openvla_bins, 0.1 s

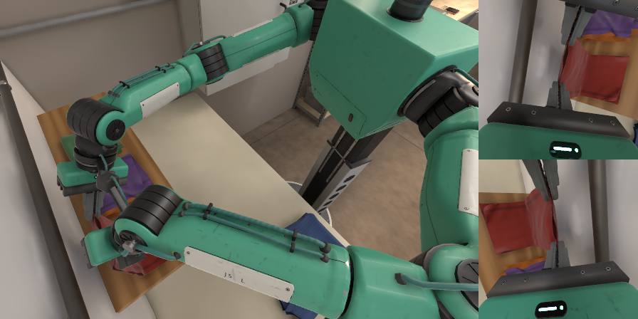R -317 115 486, -30 88 38, -63 11 -77, 3. L -255 178 439, -65 47 60, 63 -11 77, 3. Base. Camera 1776, 5 -58 -81

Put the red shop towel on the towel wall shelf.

127 133 132 126 126 129 8 126 133 132 127 126 130 8 128 128 128
